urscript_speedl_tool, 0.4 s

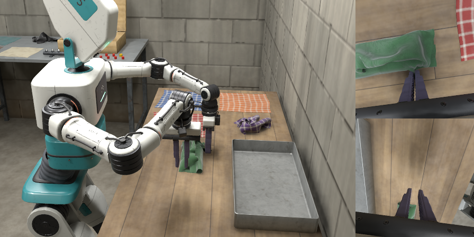R 14 754 1298, 2 98 17, -99 0 11, 20. L 129 863 1601, 0 100 0, 10 0 99, 5. Base. Camera 876, 0 41 91, 100 0 0

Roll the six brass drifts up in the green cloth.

speedl(in_tool([0.000, 0.000, 0.000, 0.00, 0.00, 0.00]), a=5) # right
rq_move(215) # right
speedl(in_tool([0.000, -0.002, 0.000, 0.00, -0.01, 0.00]), a=5) # left
rq_move(251) # left
set_base([0.000, 0.000, 0.000])
